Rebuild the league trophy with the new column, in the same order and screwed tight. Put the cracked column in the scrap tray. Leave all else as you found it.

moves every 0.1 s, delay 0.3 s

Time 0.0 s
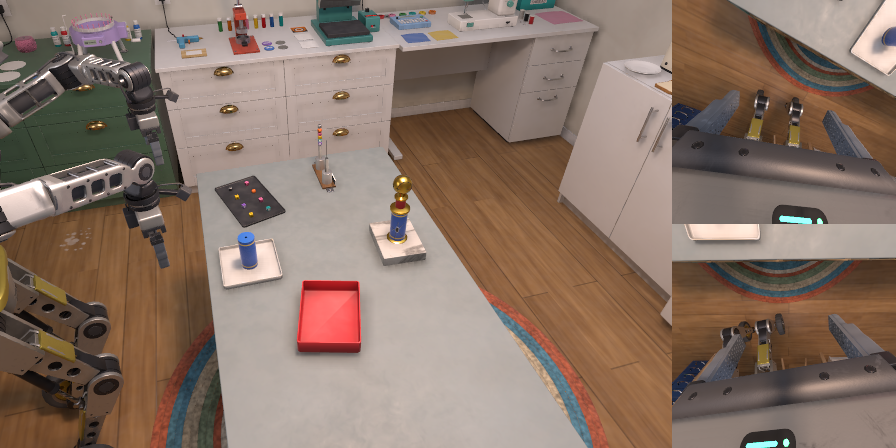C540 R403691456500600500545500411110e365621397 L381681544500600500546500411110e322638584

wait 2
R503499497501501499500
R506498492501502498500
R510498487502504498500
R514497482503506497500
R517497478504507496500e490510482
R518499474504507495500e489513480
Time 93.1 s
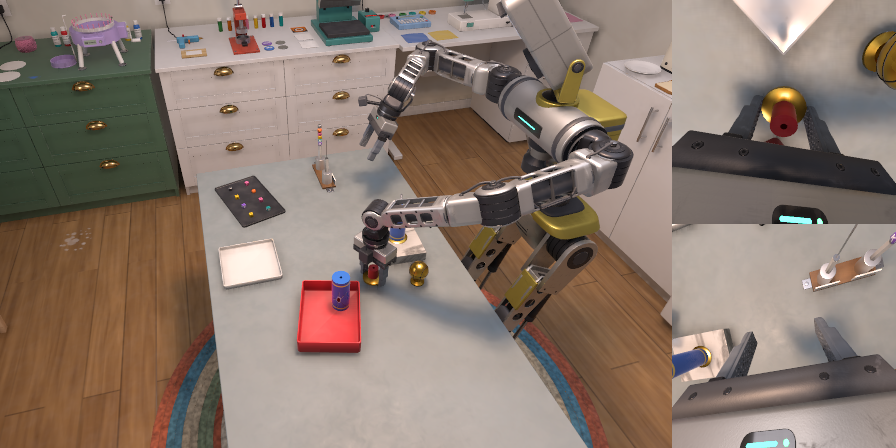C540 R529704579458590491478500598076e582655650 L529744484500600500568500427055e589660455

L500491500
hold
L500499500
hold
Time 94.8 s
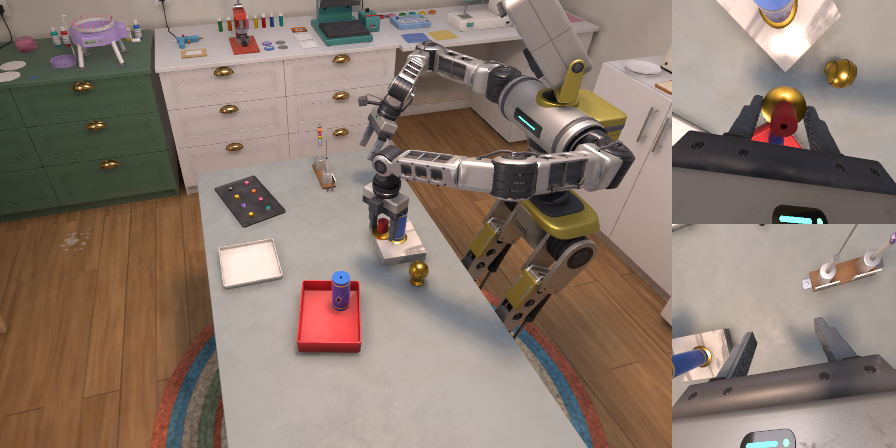C540 R529704579458590491478500598076e582655650 L536708496500600500568500427055e591638453

L515476529
L515483530
L515494527
L513504523
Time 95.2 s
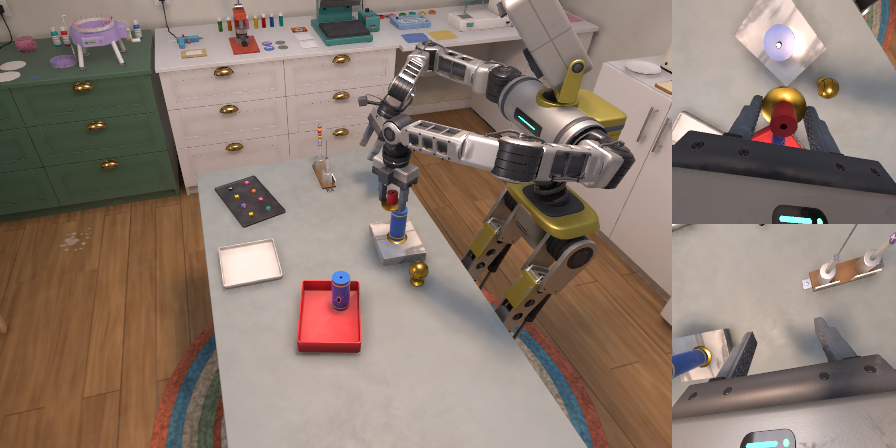C540 R529704579458590491478500598076e582655650 L542695508500600500568500427055e592629457

L508511515
L504514508
L501512503
L500508501
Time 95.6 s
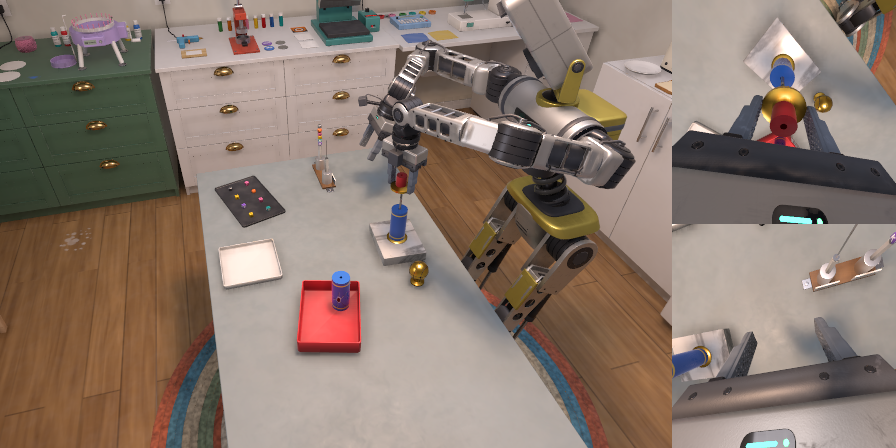C540 R529704579458590491478500598076e582655650 L548693518500600500568500427055e591627461

hold
hold
hold
L500501500
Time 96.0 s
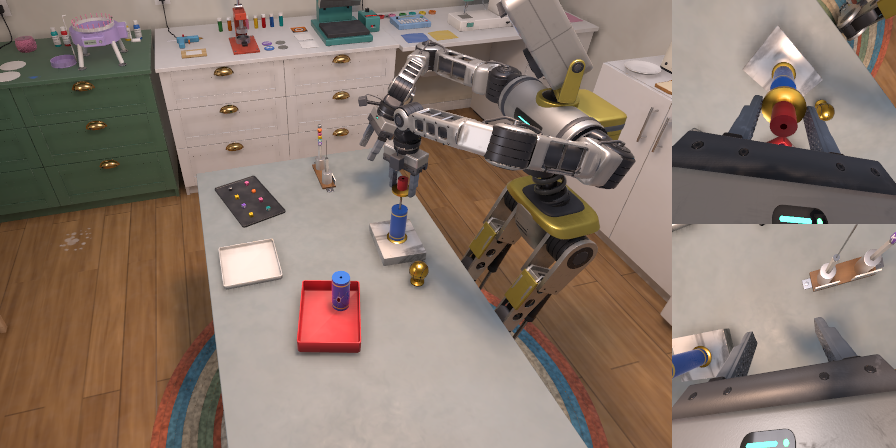C540 R529704579458590491478500598076e582655650 L549698520500600500568500427055e590629462

L499503499
L499505499
L500505500
L500505500
L500505500
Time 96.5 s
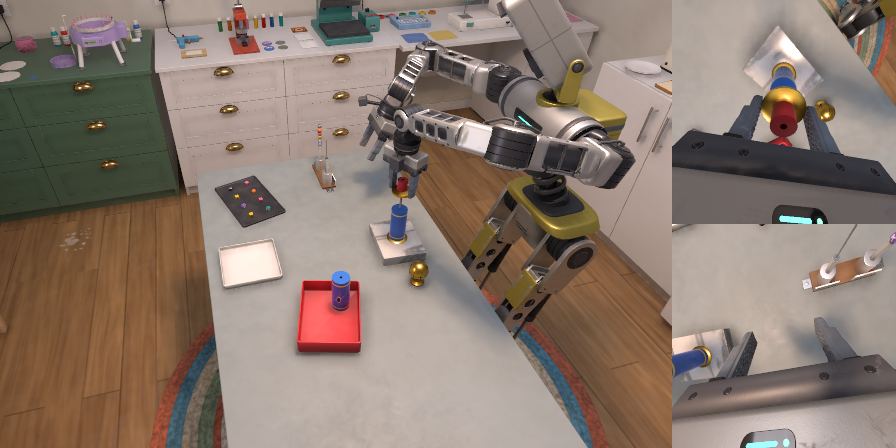C540 R529704579458590491478500598076e582655650 L549698520500600500568500427055e590630462

L500505500
L500505500
L500505500
L500505500
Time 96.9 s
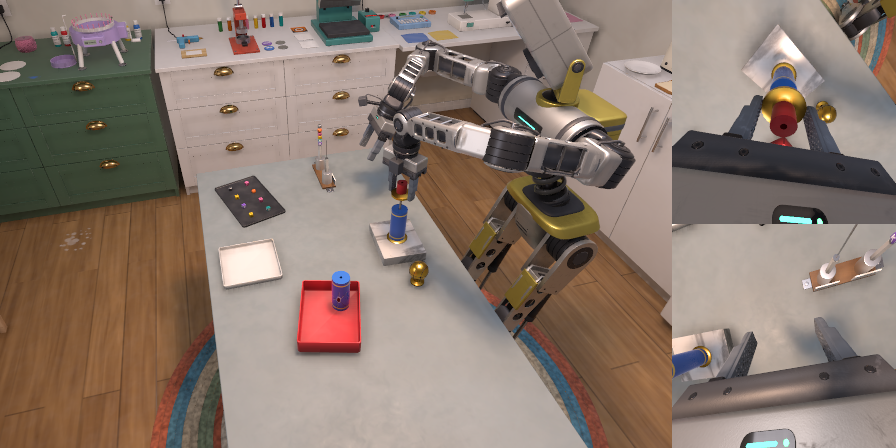C540 R529704579458590491478500598076e582655650 L549701520500600500568500427055e590631462

L500504500
hold
hold
hold
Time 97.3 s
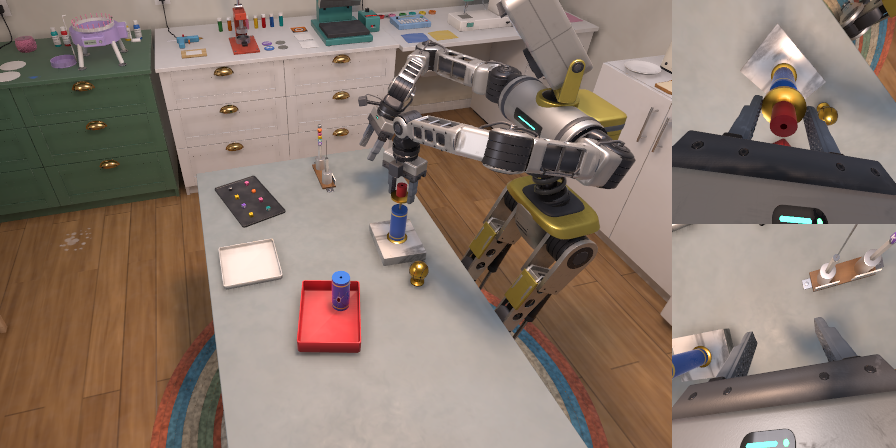C540 R529704579458590491478500598076e582655650 L549703520500600500568500427055e589632462

L500503500
L500506500
L500511500
L500515500
L500516500
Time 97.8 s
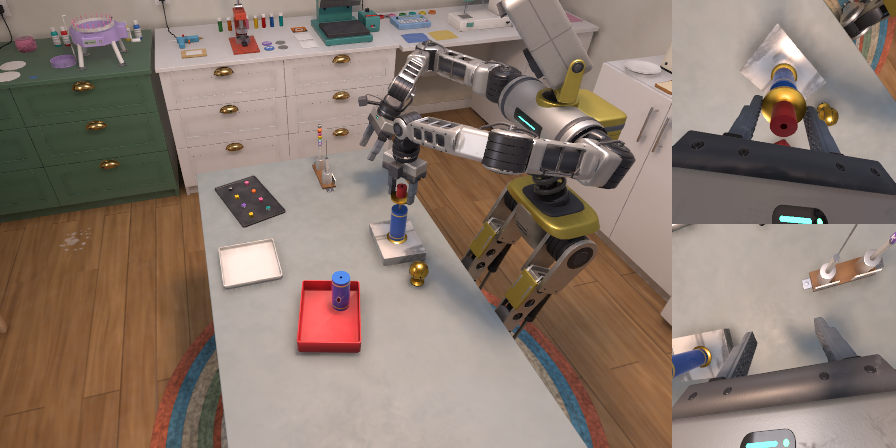C540 R529704579458590491478500598076e582655650 L549704520500600500568500427055e589633462

L500514500
L500510500
L500506500
hold
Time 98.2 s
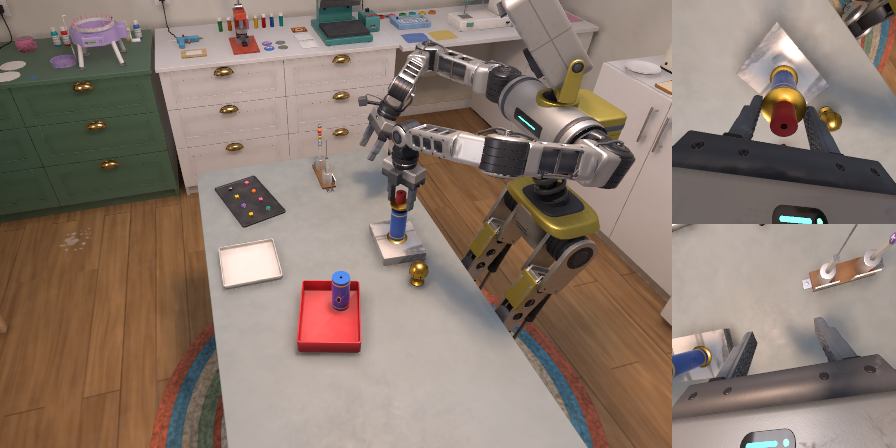C540 R529704579458590491478500598076e582655650 L549710520500600500568500427055e588635463

hold
hold
L500500500500500500527
hold
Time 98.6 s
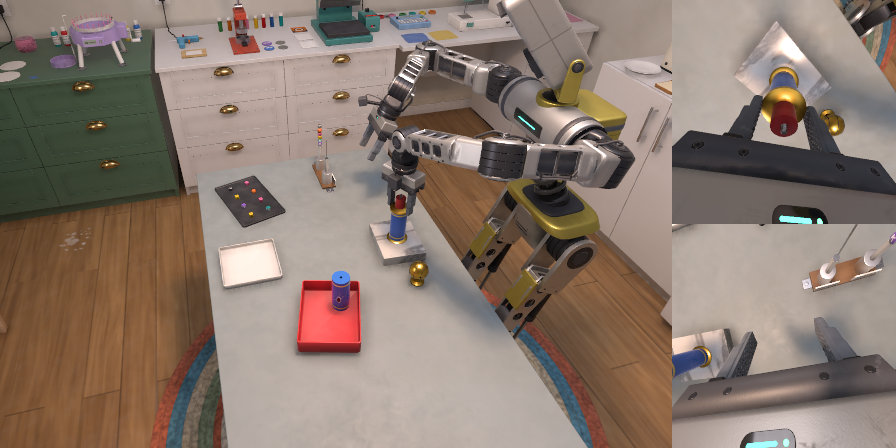C540 R529704579458590491478500598076e582655650 L549713520500600500568500427055e588637463

hold
hold
L500497500
L500492500
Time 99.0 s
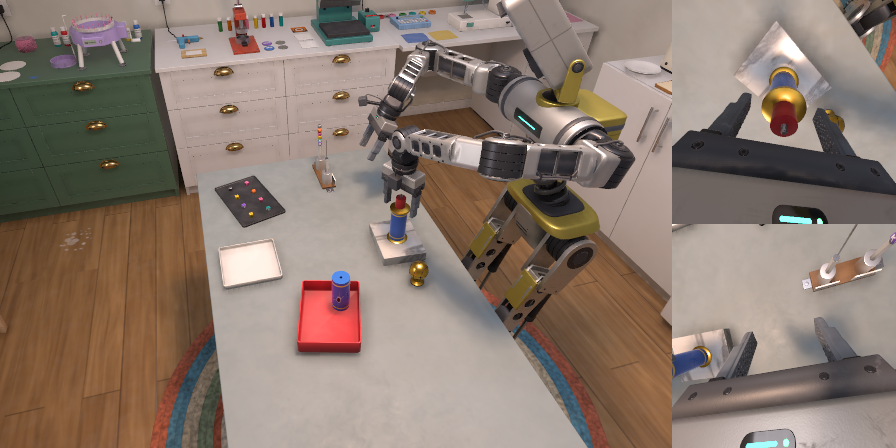C540 R529704579458590491478500598076e582655650 L549713520500600500568500427082e588637463

L500484500
L500475500
L501469496500499500497
L503467489500497500500
L507471479500495500500
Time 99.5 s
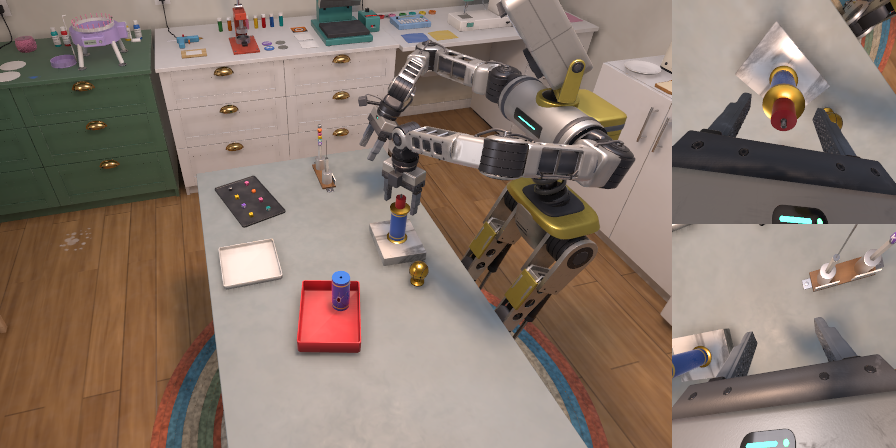C540 R529704579458590491478500598076e582655650 L549709520500600500568500427082e588635463

L510479469500493500500
L511491463500491500500
L511505462500489500500
L511520465500489500500
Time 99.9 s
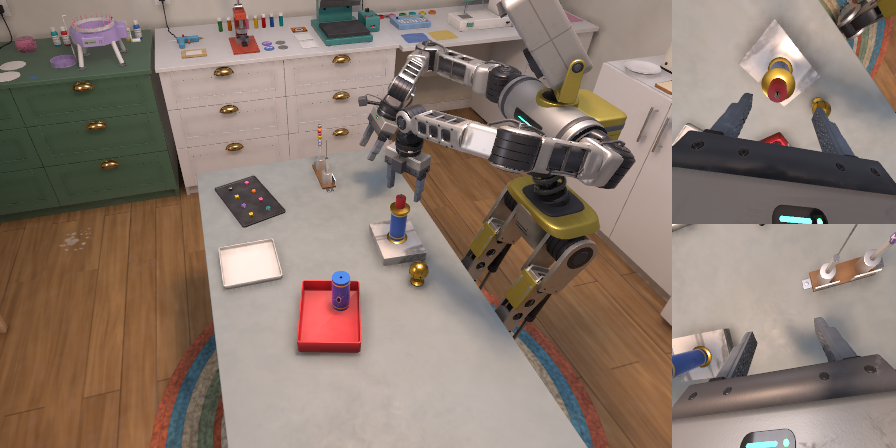C540 R529704579458590490478500598076e582655650 L550696515500600500571500430079e592628458

L510533470500489499500
L508541473500489499500
L507544475499489500500e505515486
L507543477499489500500e504514489
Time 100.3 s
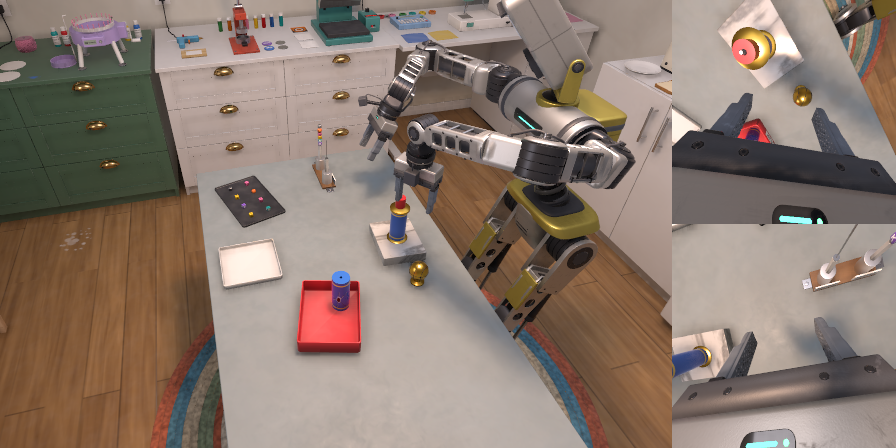C540 R529704579458590490478500598076e582655650 L555697499499600500581501441079e600628444

L507540480500490500500
L505531484500492500500
L503521489500495500500
L501512494500497500500
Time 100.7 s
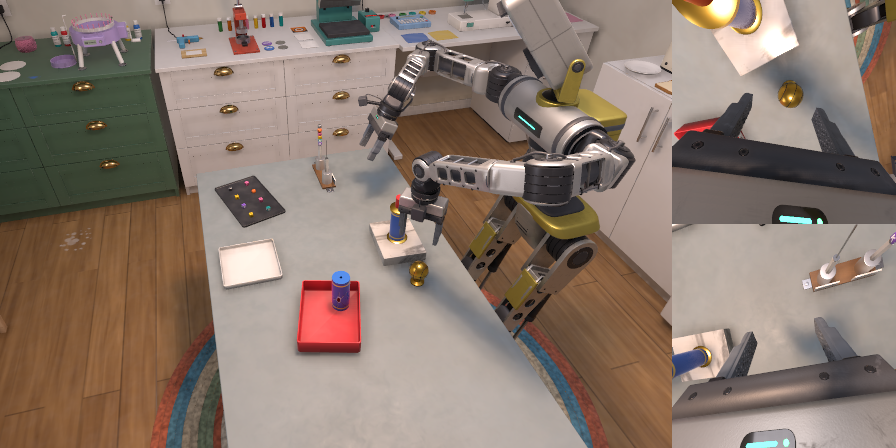C540 R529704579458590490478500598076e582655650 L558718487500600500591500458079e602636436

L500504497
hold
hold
hold
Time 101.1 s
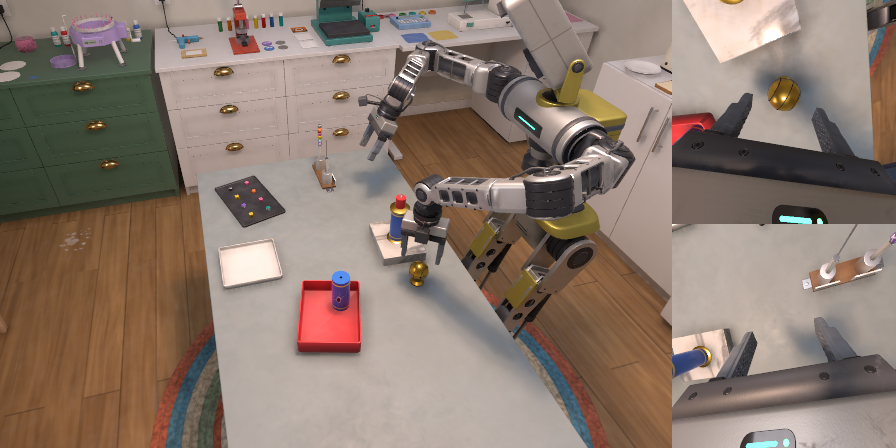C540 R529704579458590491478500598076e582655650 L559726483500600500593500464079e603639435

L500504501
L500509501
L500515500
L500521500
L501525500
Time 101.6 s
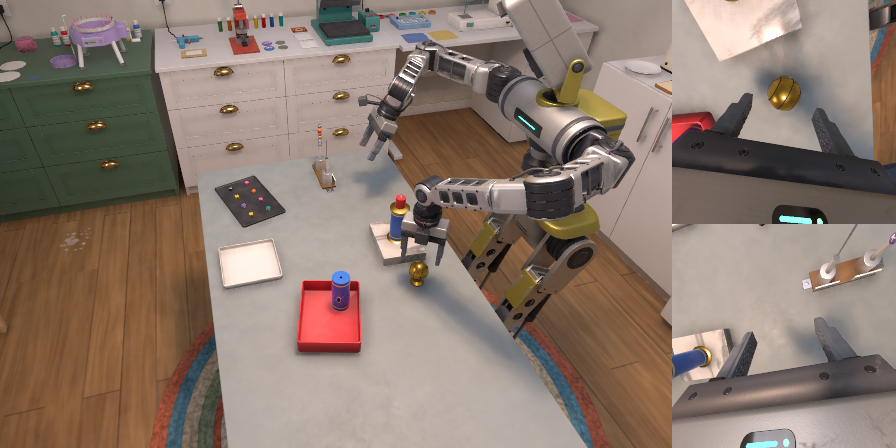C540 R529704579458590491478500598076e582655650 L559727483500600500593500464079e603640435

L500526501
L500522500
L500517500
L500511500
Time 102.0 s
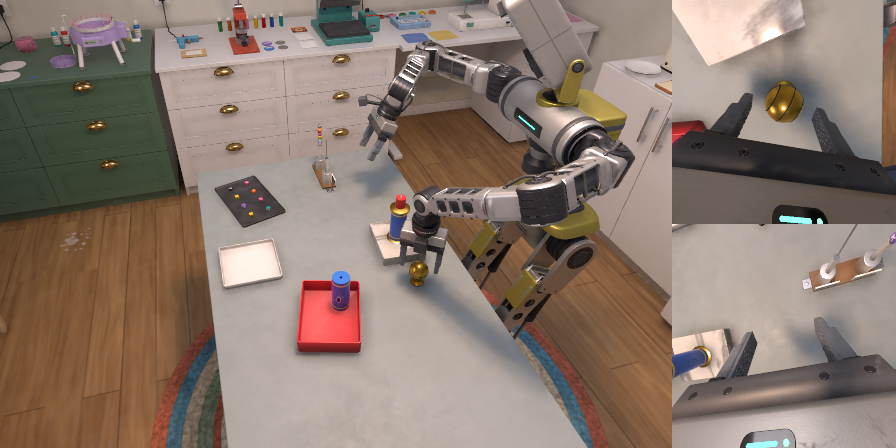C540 R529704579458590491478500598076e582655650 L559735483500600500593500464079e601644436

L500507500
L500503500
hold
hold
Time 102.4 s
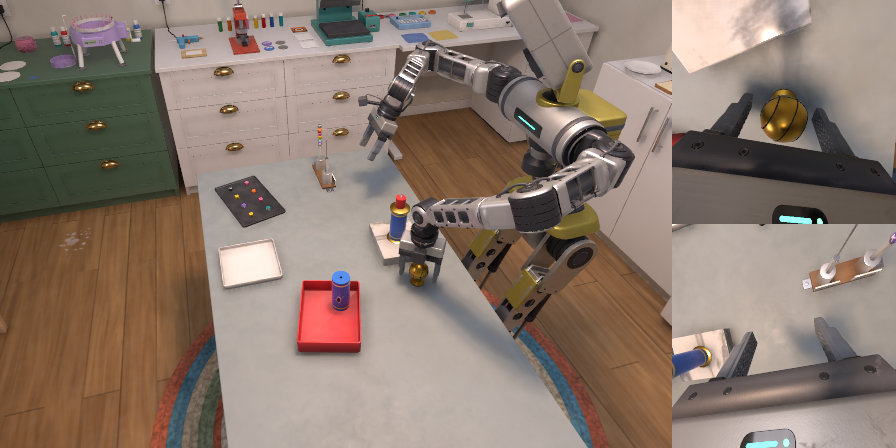C540 R529704579458590491478500598076e582655650 L559742483500600500593500464079e599649437

L500500500500500500460
L500500500500500500460
L500500500500500500460
L500500500500500500460
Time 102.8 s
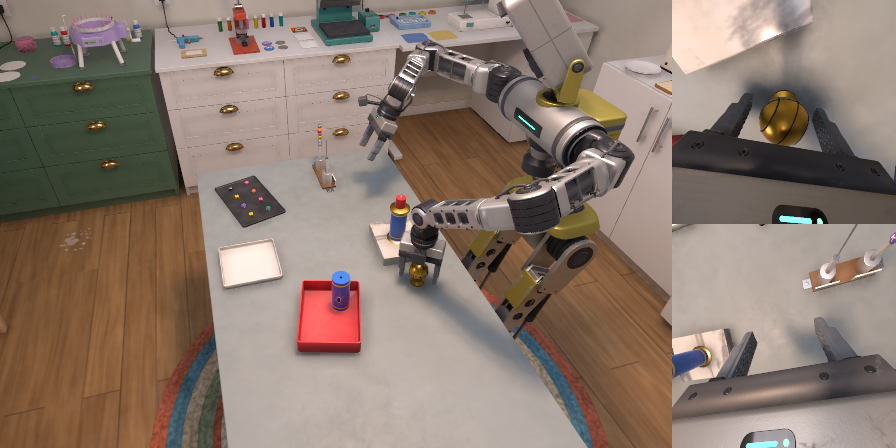C540 R529704579458590491478500598076e582655650 L559743483500600500593500464079e599649437

L500499500500500500490
L500497500500500500490
L500493500500500500490
L500488500
L500483500
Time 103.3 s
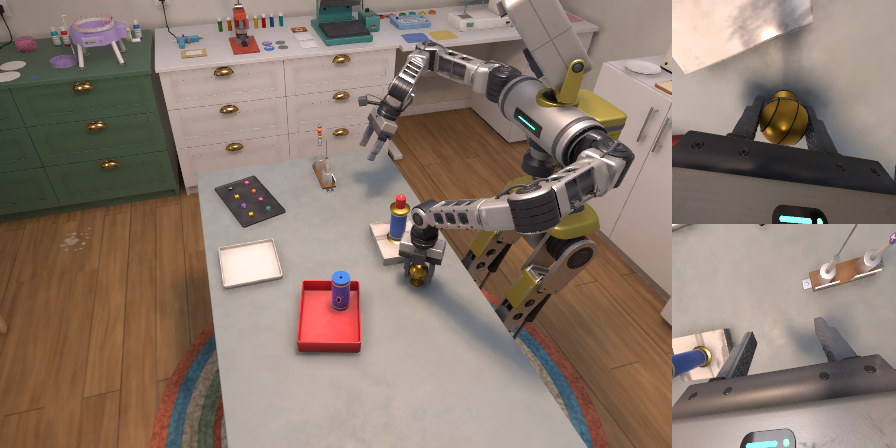C540 R529704579458590491478500598076e582655650 L559743483500600500593500464051e599649437

L500481500e503486499
L500481500
L500486500
L500491500
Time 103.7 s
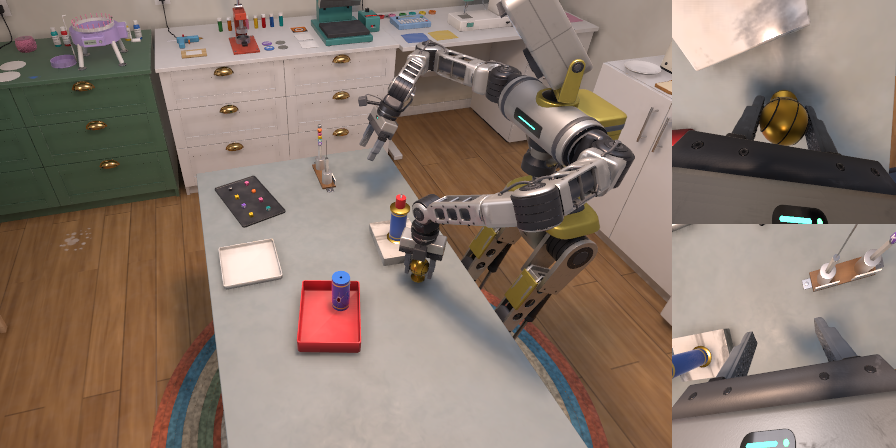C540 R529704579458590491478500598076e582655650 L559737483500600500593500464051e601645436

hold
hold
hold
L499494502500499500500
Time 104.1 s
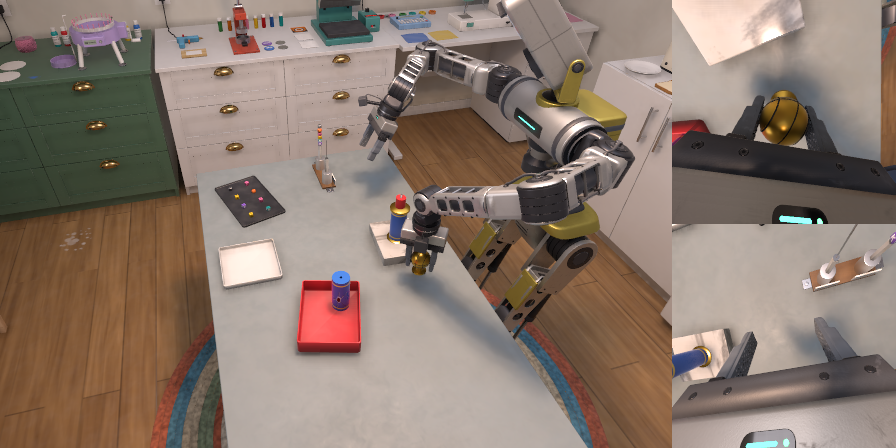C540 R529704579458590491478500598076e582655650 L559732483500600500593500464051e601643436

L498487505500497500500
L497476509500495500500
L497467513500493500500
L495459517500491500500
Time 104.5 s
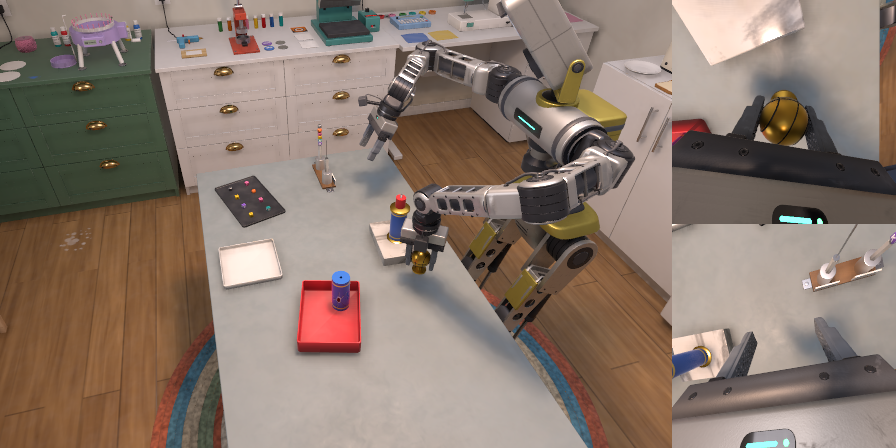C540 R529704579458590491478500598076e582655650 L559731483500600500594500465051e601642436

L494456521500490500500
L493455524500490500500
L492457527500490500500
L491459530500490500500
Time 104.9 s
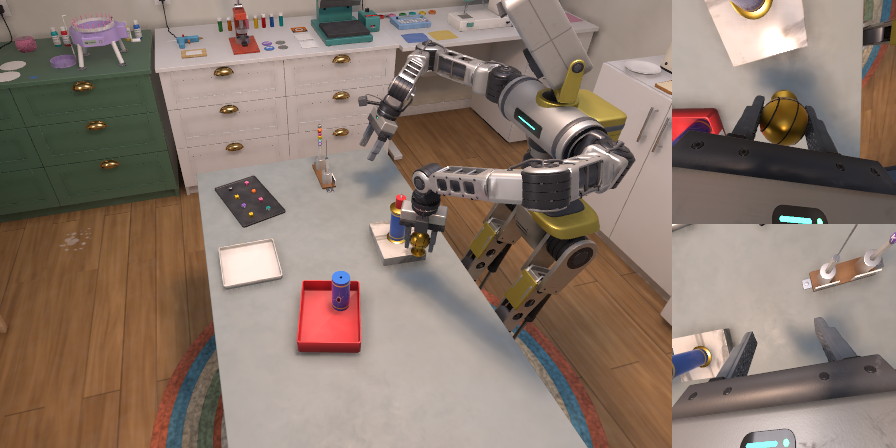C540 R529704579458590491478500598076e582655650 L557715490500600500597500476051e601633439

L490462533500490500500
L489468535500489500500
L489477535500490500500
L490490532500492500500
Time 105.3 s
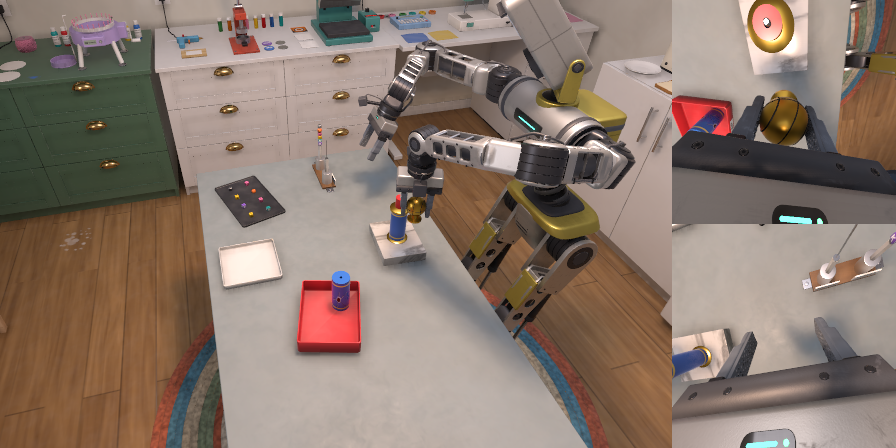C540 R529704579458590491478500598076e582655650 L555699500500600500599500489051e599627446

L492502526500494500500
L495510517501496500500
L497513508e496502508
L499511503500499500500e498501504
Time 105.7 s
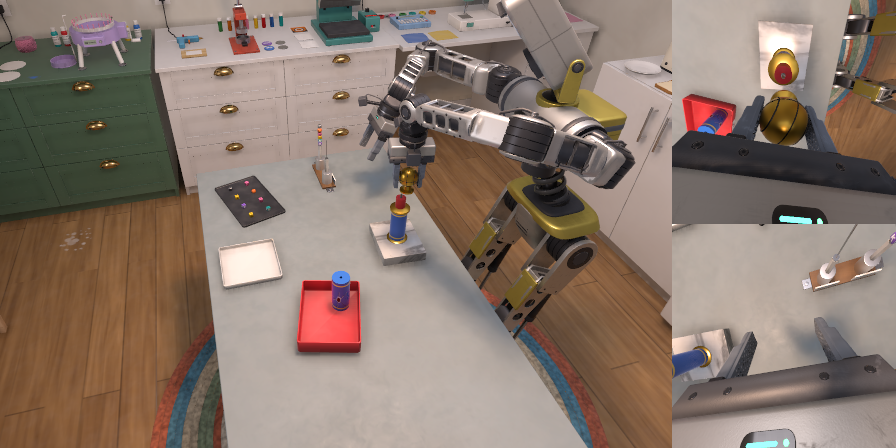C540 R529704579458590491478500598076e582655650 L550689517500600499600500505051e593623462

L500507501
hold
hold
hold
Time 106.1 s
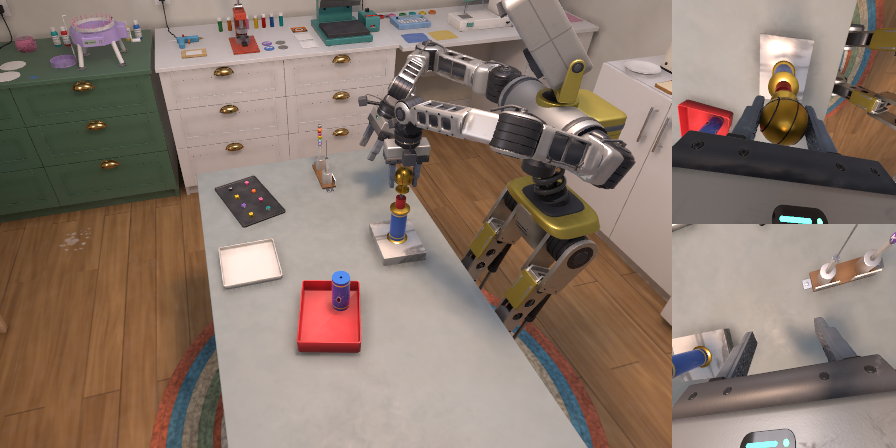C540 R529703579458590491478500598076e582655650 L549693520500600500600500508051e592623464

L500500500
L499502500
L499504499
L500505499
L500505500
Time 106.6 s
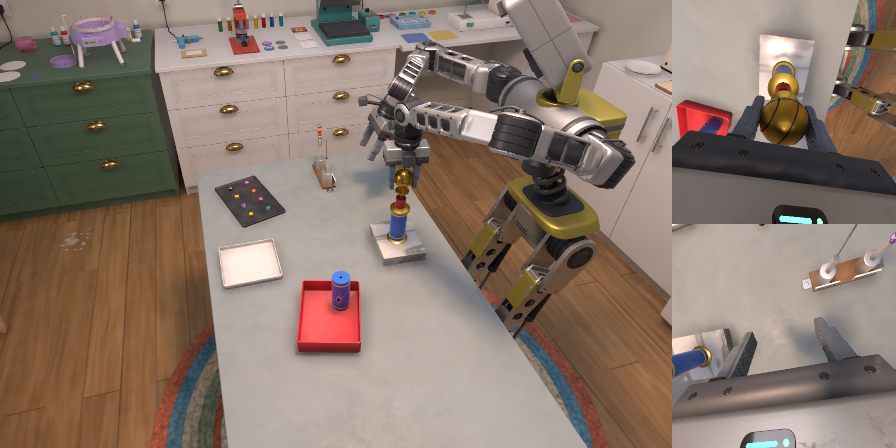C540 R529704579458590491478500598076e582655650 L549695520500600500600500508051e592624464

L500505500
L500504500
L500504500
L500505500
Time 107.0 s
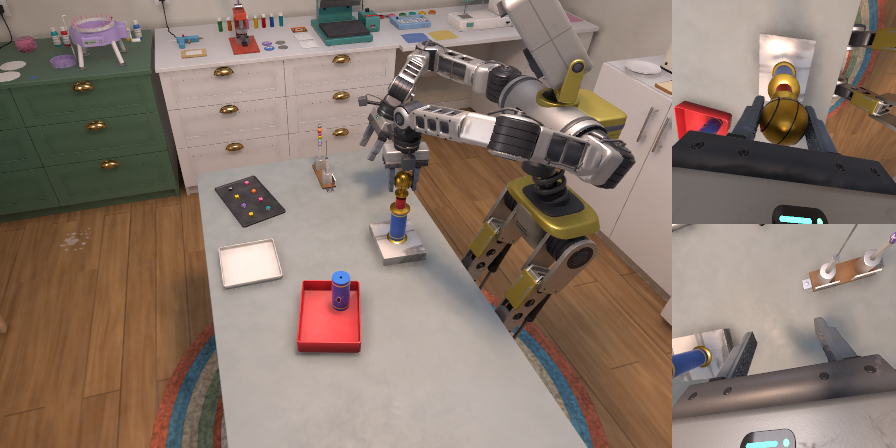C540 R529704579458590491478500598076e582655650 L549697520500600500600500508051e591625464

hold
hold
hold
L500501500500523500500
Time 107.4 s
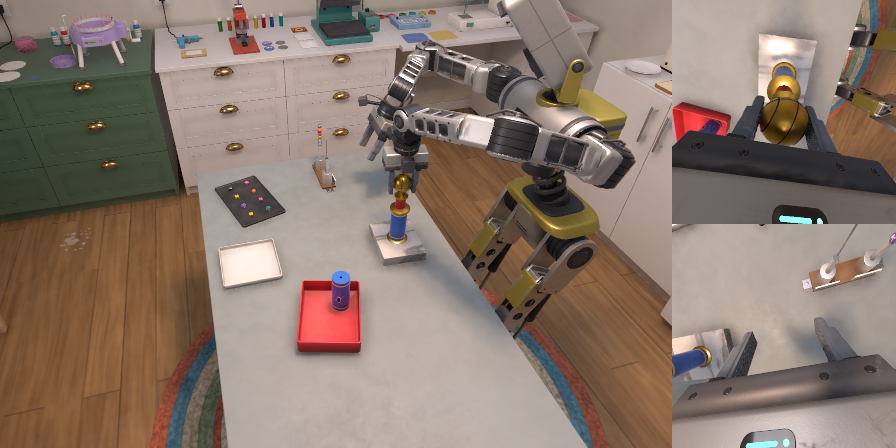C540 R529704579458590491478500598076e582655650 L549698520500600500600500508051e591626464

L500501500500546500500
L500501500500555500500
L500501500500556500500
L500501500500556500500
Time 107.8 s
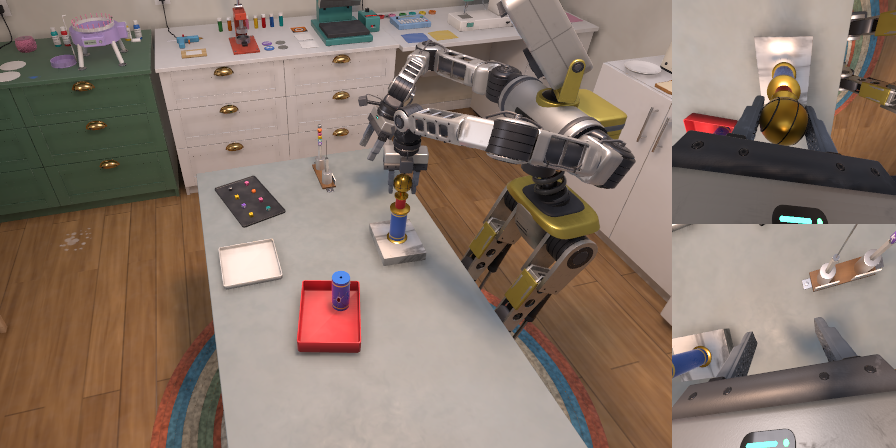C540 R529704579458590490478500598076e582655650 L549698520500600500599500485051e591627464

L499501500500556500500
L499501500500556500500
L499501500500556500500
L499501500500556500500
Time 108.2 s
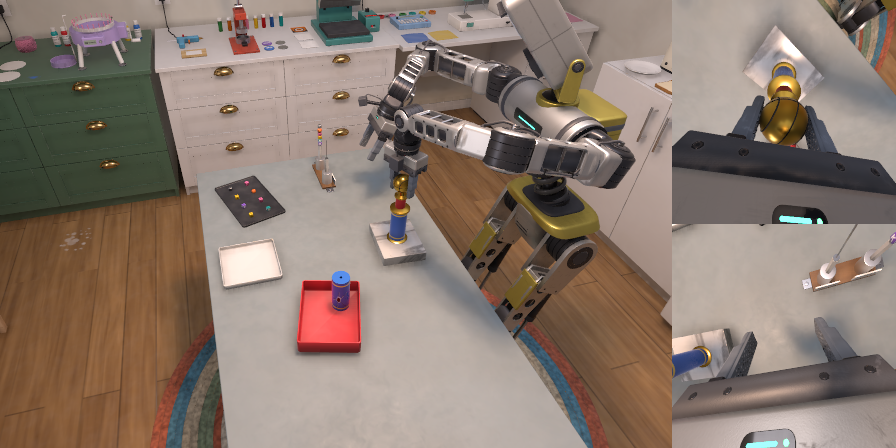C540 R529704579458590491478500598076e582655650 L549698520500600500547500412051e589632461

L499501500500556500500
L499501500500556500500
L499501500500556500500e499504500
L499501500500556500500
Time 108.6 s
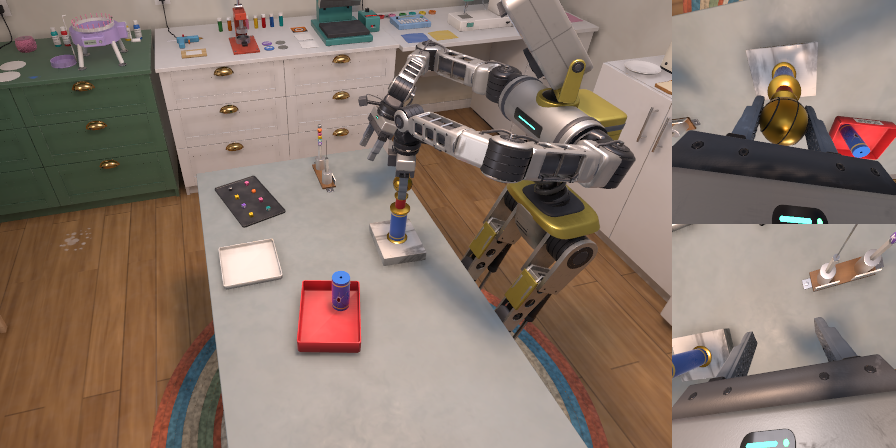C540 R529704579458590491478500598076e582655650 L549698520500600500477500403051e589635460

L499501500500556500500
L499501500500555500500
L500501500500555500500
L500501500500556500500
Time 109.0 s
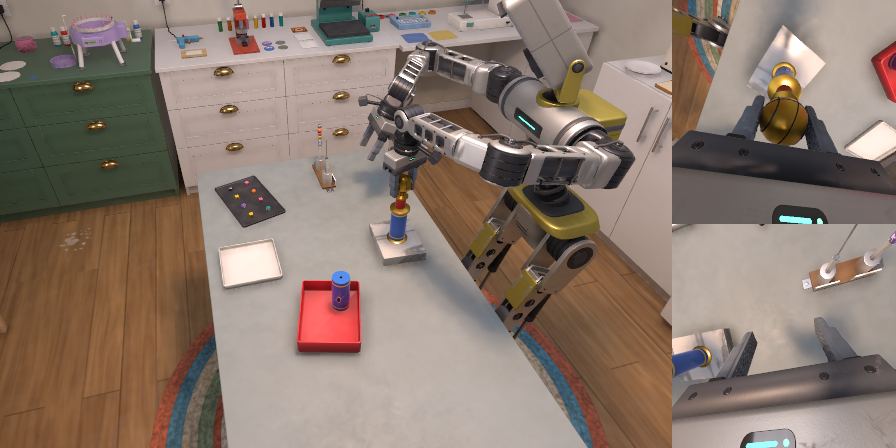C540 R529704579458590491478500598076e582655650 L549698520500600500408500461051e588638460

L500501500500556500500
L500501500500556500500
L500501500500556500500
L500501500500556500500
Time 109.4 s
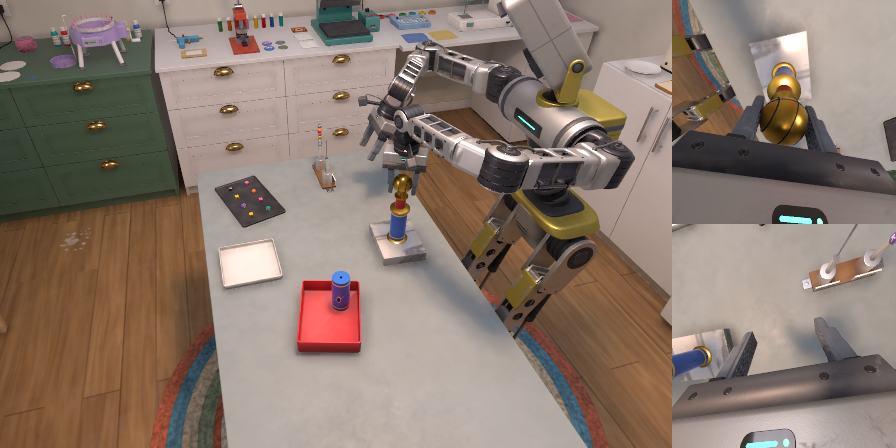C540 R529704579458590491478500598076e582655650 L549698520500600500405500532051e588641459

L500501500500556500500
L500501500500556500500e500500500
L500501500500555501500
L500501500500555501500
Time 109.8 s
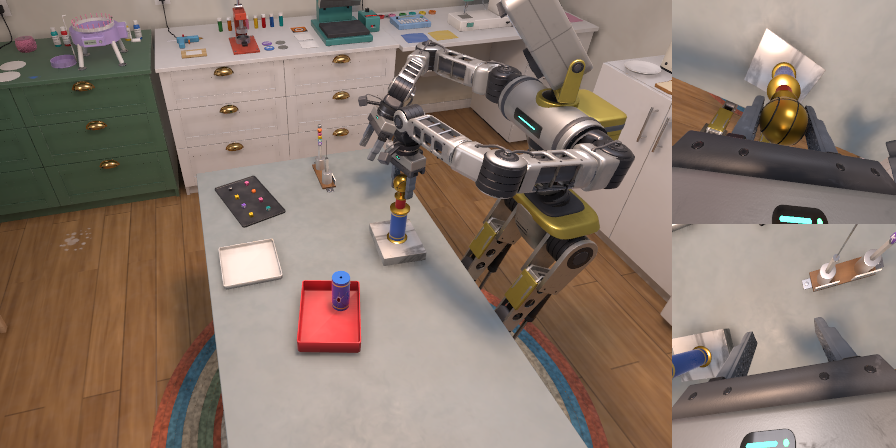C540 R529704579458590490478500598076e582655650 L549699520500600500460500592051e588643459

L500501500500552500500
L500501500500533500500
L500501500500512500500
hold
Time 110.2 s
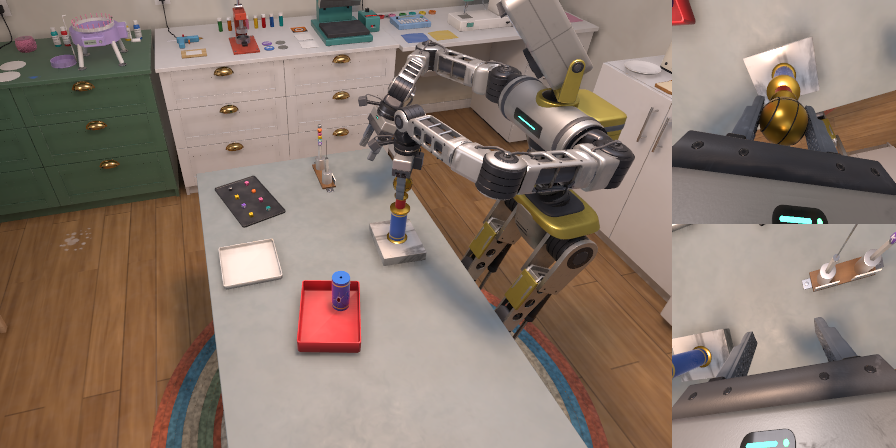C540 R529704579458590490478500598076e582655650 L549699520499600500540500592051e588644459

hold
L500501499500500500516
hold
L500500500
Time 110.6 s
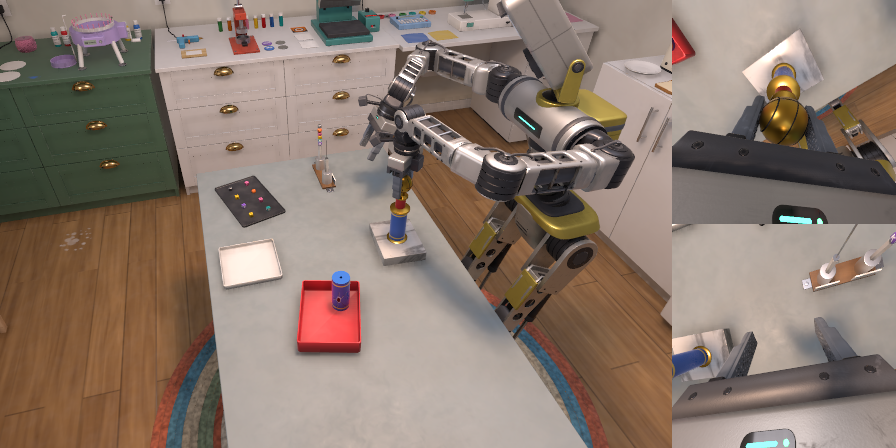C540 R529704579458590491478500598076e582655650 L549699520500600500557500582051e588645459

hold
L500499501500496500500
L500500500500477500500
L500500500500456500500
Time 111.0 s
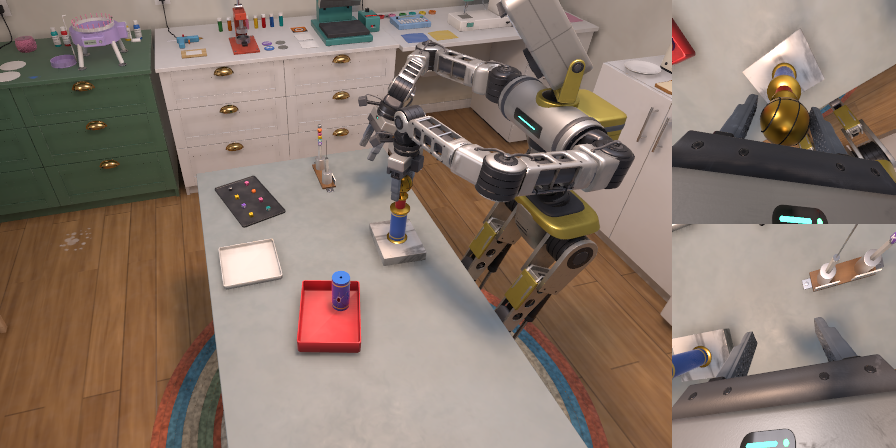C540 R529704579458590491478500598076e582655650 L549699520500600500557500582067e588645459

L500500500500446500500
L500500500500444500500
L500500500500444500500
L500500500500445500500
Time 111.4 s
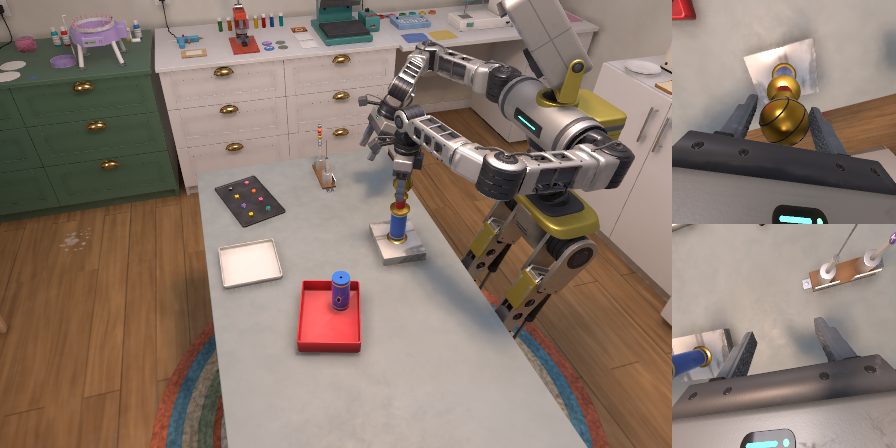C540 R529704579458590491478500598076e582655650 L549699520499600500507500600067e588644459

L500500500501445500500e501493500
L500500500501444500500
L500499500500444500500
L499499500500444500500
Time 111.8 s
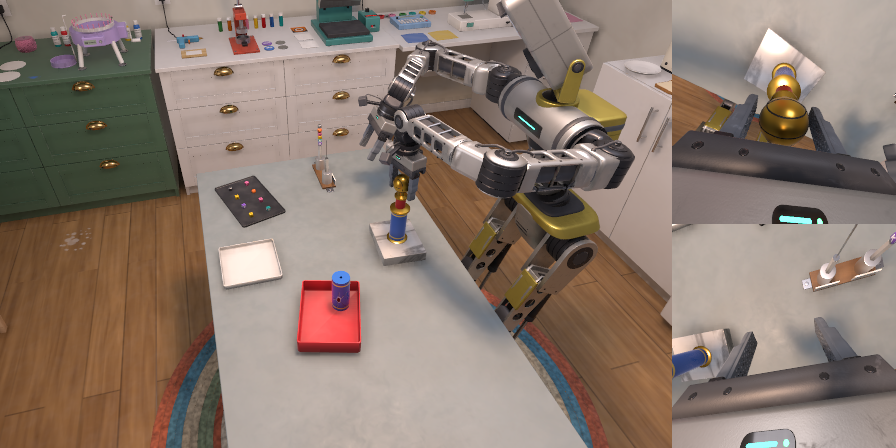C540 R529704579458590491478500598076e582655650 L549699520500600500431500572067e588642459

L500500500500445500500
L501501500500445500500
L500500500500444500500
L500500500500444500500
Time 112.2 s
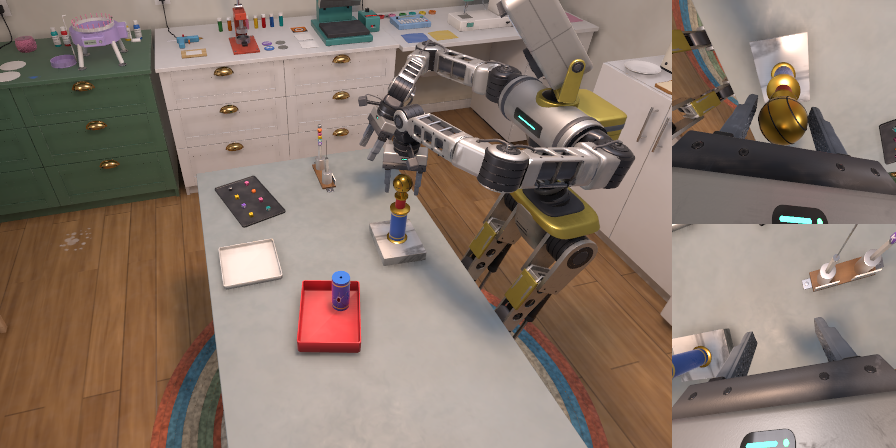C540 R529704579458590491478500598076e582655650 L549698520500600500400500508067e588640460

L500500500500445500500e502491501
L500500500500445500500
L500499500500444500500
L500499500500444500500
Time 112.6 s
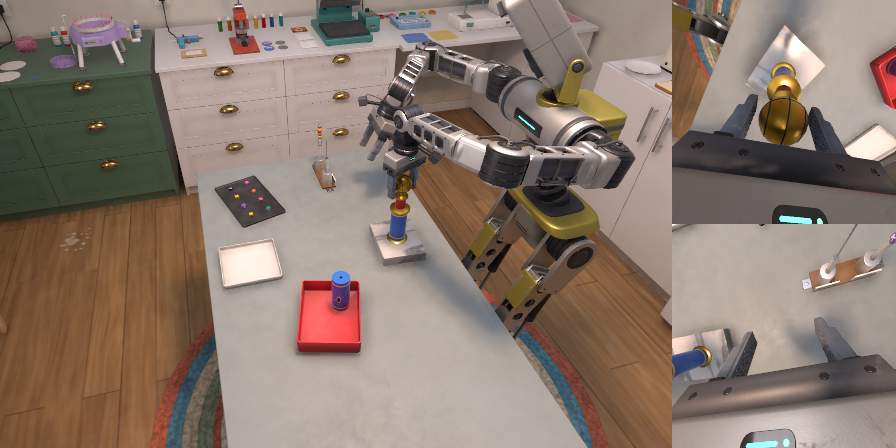C540 R529704579458590491478500598076e582655650 L549699520500600500427500432067e588638460

L500500500500445500500
L500500500500445501500
L500500500500444500500
L500500500500444500500
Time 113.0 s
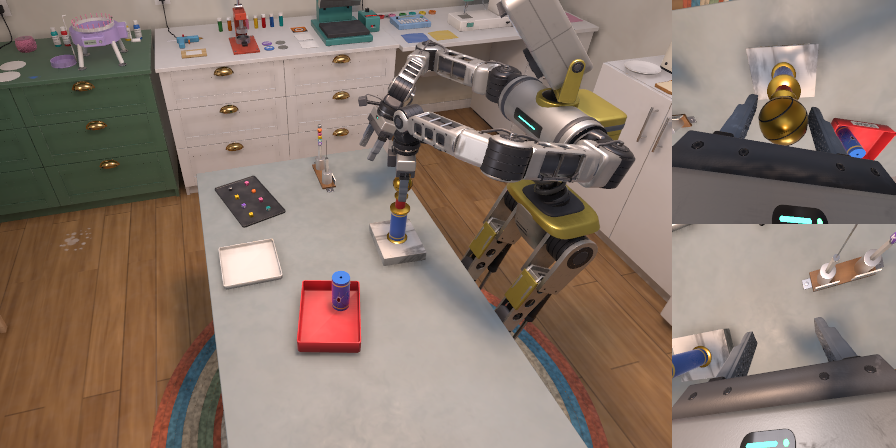C540 R529704579458590491478500598076e582655650 L549698520500600500501500400067e589635461

L500500500500444500500e503488504
L500500500500445500500
L500499500500445500500
L500500500500448500500
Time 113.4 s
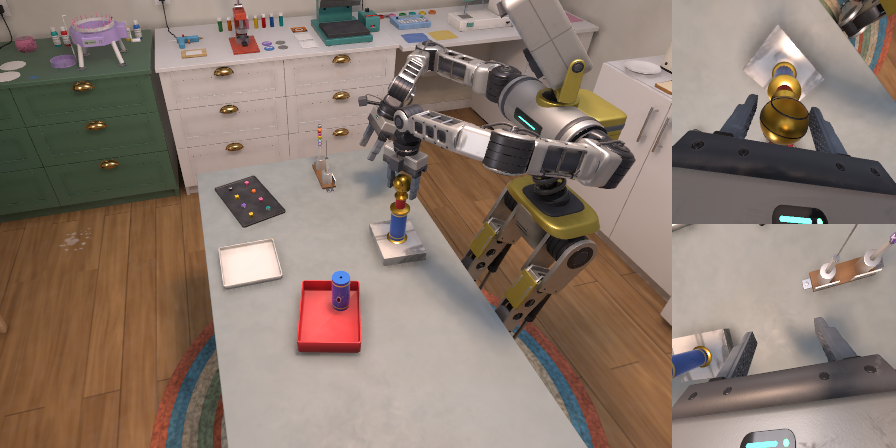C540 R529704579458590491478500598076e582655650 L549699520500600500581500442067e590630462

L500500500500467500500
hold
hold
L500500500500500500460
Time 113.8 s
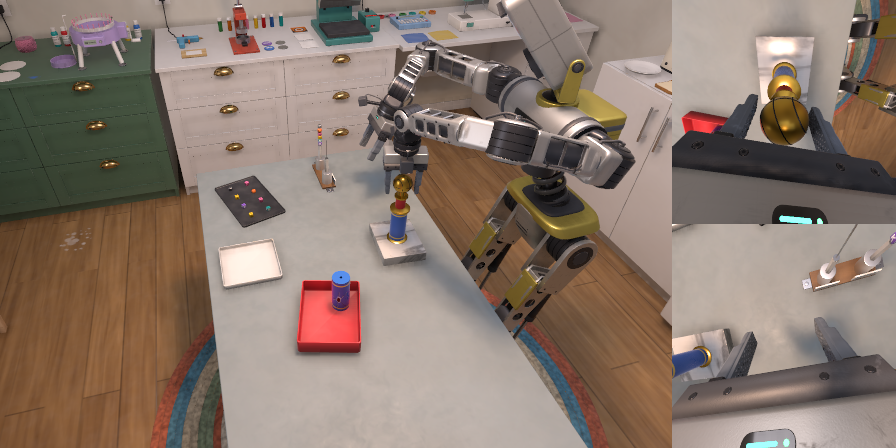C540 R529704579458590491478500598076e582655650 L549699520500600500600500504067e591627464

L500500500500500500460
L500500500500500500460
L500500500500500500490
L500500500500504500490
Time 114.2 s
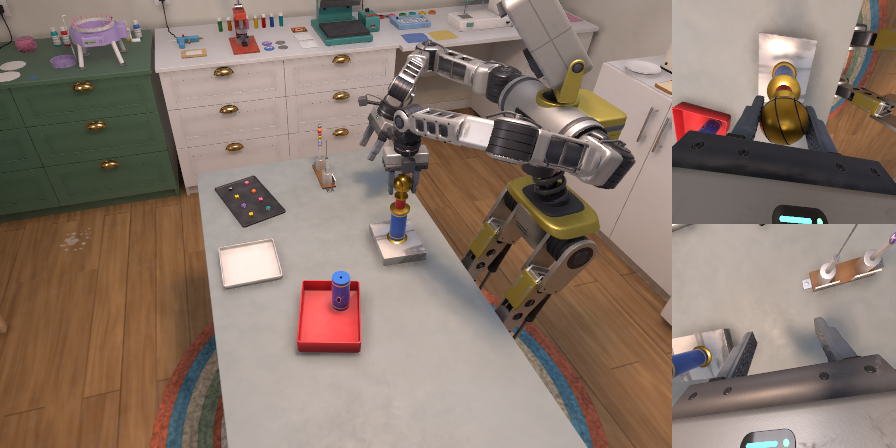C540 R529704579458590491478500598076e582655650 L549698520500600500600500508051e591626464

L500500500500523500490
L500500500500544500500
L500500500500554500500
L500500500500555500500
L500500500500556500500
